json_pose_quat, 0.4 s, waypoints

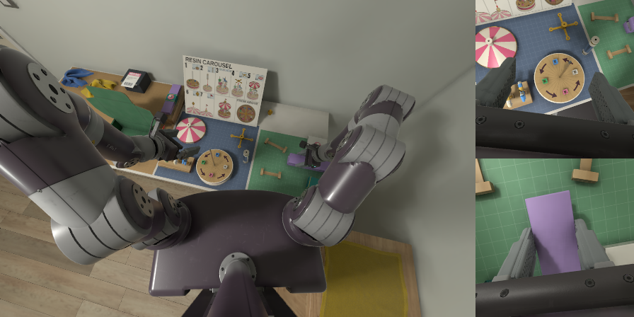R 376 -313 50, 24 31 -92, 95 -26 16, 50. L 331 173 323, 54 -42 -73, -64 -76 -3, 94. Base. Camera 2 -3 889, 42 -1 -91, -2 -100 0
{"right": {"position": [0.376, -0.313, 0.050], "rotation": [0.051, -0.770, -0.606, -0.193], "gripper": 0.050}, "left": {"position": [0.331, 0.173, 0.323], "rotation": [0.110, 0.872, -0.325, 0.348], "gripper": 0.094}, "base": [0.000, 0.000, 0.000]}

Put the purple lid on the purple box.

{"right": {"position": [0.382, -0.311, 0.042], "rotation": [0.097, -0.777, -0.603, -0.150], "gripper": 0.048}, "left": {"position": [0.330, 0.174, 0.323], "rotation": [0.111, 0.872, -0.325, 0.349]}, "base": [0.000, 0.000, 0.001]}
